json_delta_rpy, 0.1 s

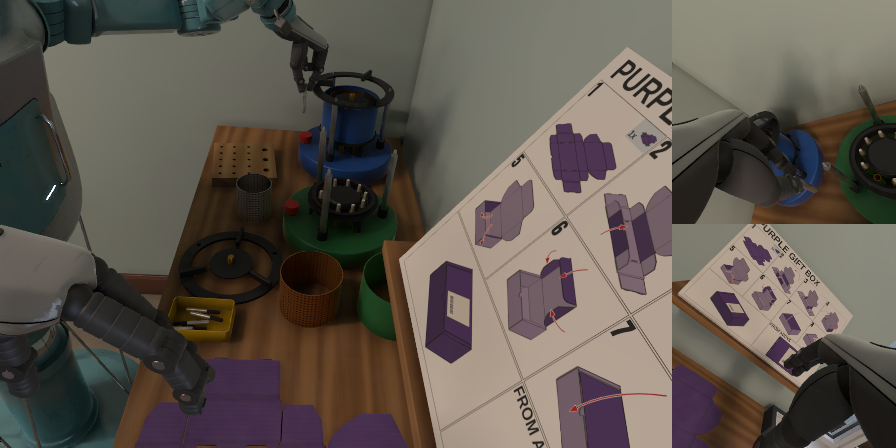R 523 -408 446, 29 0 -96, 96 0 29, 96, tips 15 -12 123, 21 106 124, 4 106 125. L 527 344 321, -1 -1 -100, -71 -70 1, 0, tips 15 -38 124, 16 -55 125, 7 -44 68. Base. Camera 654 -555 710, -3 78 -63, 99 12 10

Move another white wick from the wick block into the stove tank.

{"left": {"position": {"x": 16.1, "y": -7.4, "z": -4.8}, "rotation": {"roll": 0.2, "pitch": -0.2, "yaw": 0.2}}}
